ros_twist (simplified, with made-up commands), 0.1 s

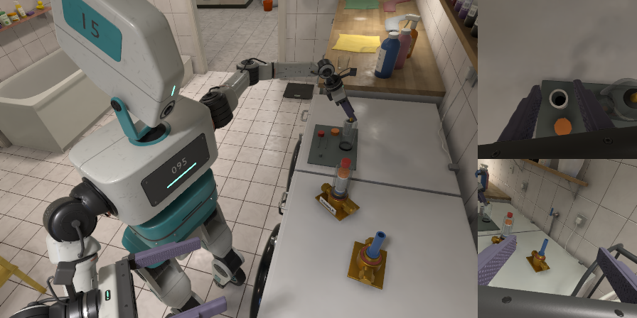R 382 -156 1226, 47 87 -17, 88 -44 20, 128. L 294 802 940, 45 28 -85, 53 -85 0, 51. Base. Camera 602 -267 1702, -50 53 -69, 78 62 -10

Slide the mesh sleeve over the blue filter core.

right_twist: {linear: {x: 0.000, y: 0.000, z: 0.000}, angular: {x: 0.00, y: 0.00, z: 0.00}}
right_gripper: {position: 0.128}
left_twist: {linear: {x: 0.000, y: 0.003, z: -0.006}, angular: {x: -0.02, y: 0.00, z: -0.02}}
left_gripper: {position: 0.051}
cmd_vel: {linear: {x: 0.000, y: 0.000}, angular: {z: 0.00}}
